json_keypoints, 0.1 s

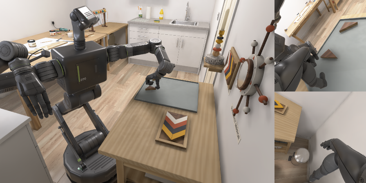R 332 -340 258, 0 0 -100, 100 0 0, 96, tips 15 -12 123, 21 106 124, 4 106 125, -13 107 122, -28 104 102. L 315 360 57, 0 0 -100, 100 -1 0, 29, tips 16 -16 107, 16 -77 108, 6 -44 74, -10 -40 66, -21 -39 59. Base. Camera 964 -464 663, -59 61 -53, 71 71 2
{"right": {"points": [332.6, -340.1, 377.8, 274.4, -340.1, 257.9, 390.4, -340.1, 257.7], "thumb": [15.0, -12.0, 123.1], "index": [21.1, 105.6, 124.2], "middle": [4.0, 106.3, 125.3], "ring": [-12.5, 106.7, 121.6], "little": [-28.1, 104.4, 102.2]}, "left": {"points": [314.8, 360.4, 177.0, 339.3, 359.9, 57.0, 290.2, 360.5, 57.0], "thumb": [15.7, -16.5, 106.9], "index": [16.0, -77.5, 107.5], "middle": [6.5, -43.7, 74.3], "ring": [-9.6, -40.2, 66.4], "little": [-21.3, -38.9, 59.5]}, "base": [0.0, 0.0, 0.000]}

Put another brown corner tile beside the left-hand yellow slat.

{"right": {"points": [332.5, -340.1, 377.9, 274.3, -340.1, 258.0, 390.3, -340.1, 257.8]}, "left": {"points": [291.8, 377.7, 178.3, 315.7, 371.0, 58.3, 267.9, 384.1, 58.3], "thumb": [15.8, -15.9, 106.9], "index": [15.8, -77.7, 107.4], "middle": [6.5, -43.7, 74.4], "ring": [-9.6, -40.2, 66.6], "little": [-21.5, -38.7, 59.9]}, "base": [-0.1, -0.2, 0.000]}
